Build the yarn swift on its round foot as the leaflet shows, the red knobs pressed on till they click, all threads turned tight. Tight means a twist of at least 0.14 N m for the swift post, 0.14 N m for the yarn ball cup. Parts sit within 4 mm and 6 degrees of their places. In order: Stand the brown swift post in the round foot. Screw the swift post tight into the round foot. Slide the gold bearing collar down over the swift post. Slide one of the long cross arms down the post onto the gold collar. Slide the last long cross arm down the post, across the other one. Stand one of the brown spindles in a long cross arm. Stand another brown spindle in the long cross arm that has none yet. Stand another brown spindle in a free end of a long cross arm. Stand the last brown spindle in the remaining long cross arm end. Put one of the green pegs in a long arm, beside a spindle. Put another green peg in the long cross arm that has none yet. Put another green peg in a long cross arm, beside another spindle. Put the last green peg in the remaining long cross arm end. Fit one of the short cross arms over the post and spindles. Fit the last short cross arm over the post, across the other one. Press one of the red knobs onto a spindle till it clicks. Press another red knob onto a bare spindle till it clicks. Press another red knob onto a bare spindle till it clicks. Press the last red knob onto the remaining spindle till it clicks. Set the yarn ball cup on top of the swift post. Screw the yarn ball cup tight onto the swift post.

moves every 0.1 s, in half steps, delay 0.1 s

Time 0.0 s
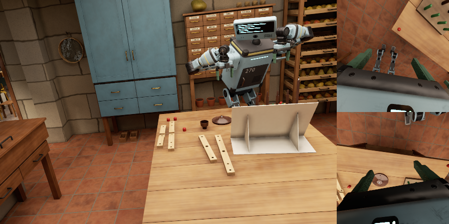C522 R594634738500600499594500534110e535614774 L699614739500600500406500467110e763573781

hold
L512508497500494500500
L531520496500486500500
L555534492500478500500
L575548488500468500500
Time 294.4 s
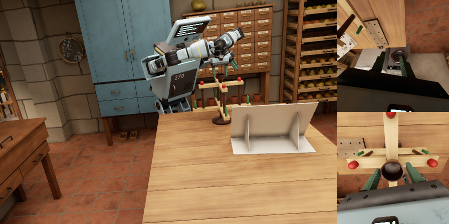C522 R574614676501600502404501472069e498574681 L614615726552582476544499590040e633561801

hold
R498500499500502500500
R498500499500534500500
R498500499500578500500
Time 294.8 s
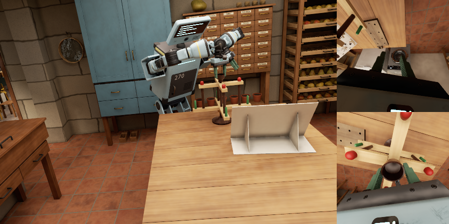C522 R574614676501600502409502458056e498575681 L614615726552582476544499590040e633561801

R498500499500604500500e498488503 Le500500500
R498500499500612500500
R498500499500612500500e495486504
R498500499500612500500
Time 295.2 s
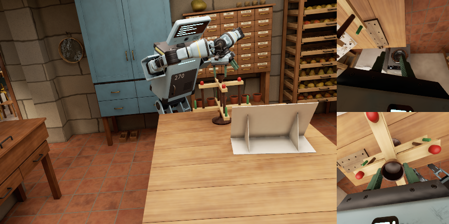C522 R574614676501600502403501525056e498573682 L614615726552582476544499590040e633561801

R498500499500612500500
R498500499500610500500e497486505
R498500499500612500500
R498500499500612500500
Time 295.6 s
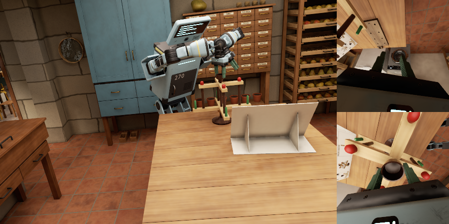C522 R574614676501600502454499589056e498570682 L614615726552582476544499590040e633562801

R498500499500612500500e498484506
R498500499500612500500
R498498499500612500500
R498498499500610500500e497484508
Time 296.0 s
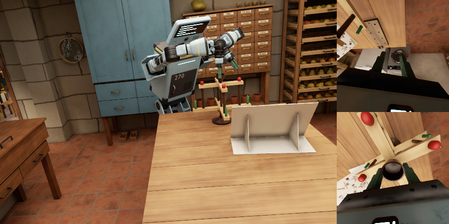C522 R574614676501600501535498594056e497568684 L614615726552582476544499590040e633561801

R499498497500610500500
R499498497500612500500e500482510
R499498497500612500500
R499498497500610500500e497480512
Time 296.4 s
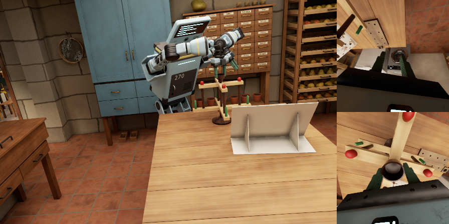C522 R574614676500600502593499537056e497565685 L614615726552582476544499590040e633561801

R498498496498610499500
R498498499498612499500
R498498499500612500500e501482513
R498498499500610500500
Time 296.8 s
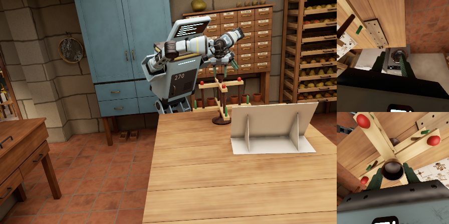C522 R574614676501600501590500456055e497561687 L614615726552582476544499590040e633561801

R498498499500582500500
R500498500500536500500
hold
hold
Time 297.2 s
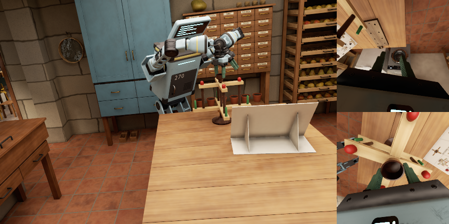C522 R573614676500600501553501415056e498559689 L614615726552582476544499590040e633562801

R502498501500502500519
hold
R500500500
hold
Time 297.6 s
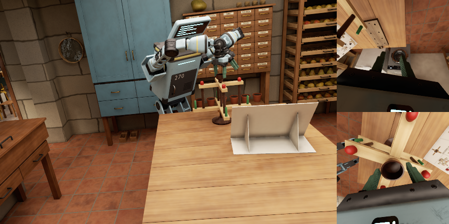C522 R574614676500600501553501415074e498559689 L614615726552582476544499590040e633562801

R500494500
R500470500
R500444500e504478519
R499422502
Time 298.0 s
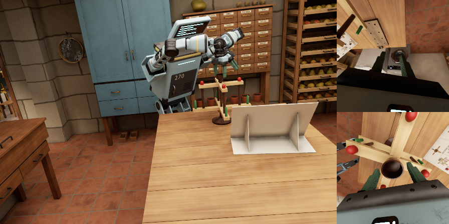C522 R574611676500600502552501415074e498558690 L614615726552582476544499590040e633562801

R501414503
R500422500
R499442502
R500472500
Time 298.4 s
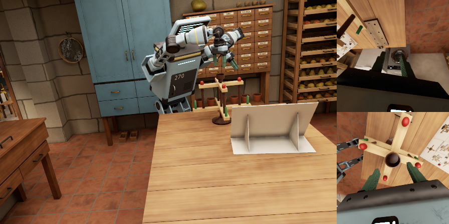C522 R574594676500600501552501415074e501554695 L614615726552582476544499590040e633561801

R502494501
hold
hold
hold
R498500499501500498500
